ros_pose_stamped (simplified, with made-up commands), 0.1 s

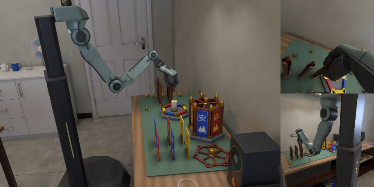R 658 -134 164, 0 0 -100, 70 -71 0, 14, tips 20 40 148, 31 72 150, 8 73 150, -13 48 74. Base. Camera -174 -1520 774, 36 85 -38, 91 -41 -7
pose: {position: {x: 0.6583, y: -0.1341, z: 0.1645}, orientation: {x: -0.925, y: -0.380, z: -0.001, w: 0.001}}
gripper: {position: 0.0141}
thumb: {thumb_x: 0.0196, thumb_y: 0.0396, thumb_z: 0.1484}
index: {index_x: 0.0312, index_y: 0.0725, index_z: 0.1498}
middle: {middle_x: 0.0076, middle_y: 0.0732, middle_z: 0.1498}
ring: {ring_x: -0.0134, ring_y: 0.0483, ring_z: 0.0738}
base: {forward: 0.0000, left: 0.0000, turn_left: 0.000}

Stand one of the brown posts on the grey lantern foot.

pose: {position: {x: 0.6584, y: -0.1341, z: 0.1704}, orientation: {x: -0.925, y: -0.380, z: -0.001, w: 0.001}}
gripper: {position: 0.0002}
thumb: {thumb_x: 0.0210, thumb_y: 0.0559, thumb_z: 0.1429}
index: {index_x: 0.0300, index_y: 0.0658, index_z: 0.1475}
middle: {middle_x: 0.0073, middle_y: 0.0648, middle_z: 0.1465}
ring: {ring_x: -0.0134, ring_y: 0.0493, ring_z: 0.0708}
